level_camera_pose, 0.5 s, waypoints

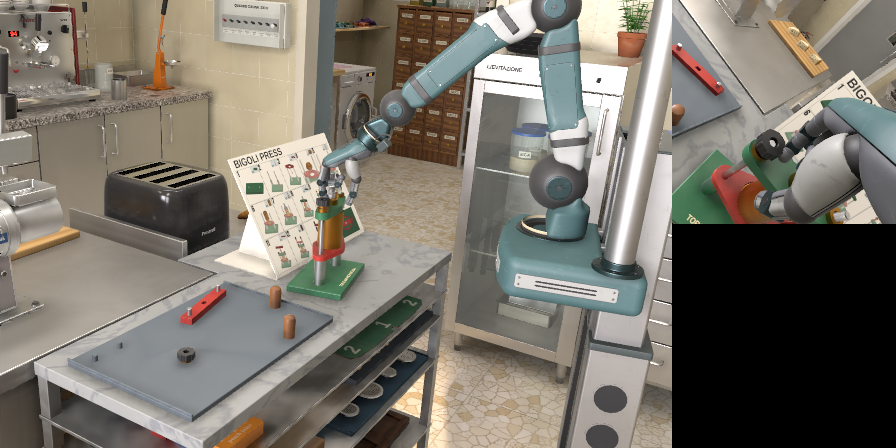R 29 450 1467, 0 100 0, -97 0 25, 22, tips 15 22 124, 14 73 125, 7 44 74. Base. Camera 670, 2 33 94, 100 -6 0
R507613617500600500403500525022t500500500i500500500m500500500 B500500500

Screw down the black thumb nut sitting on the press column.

R509613612500600500402500522018i502494500
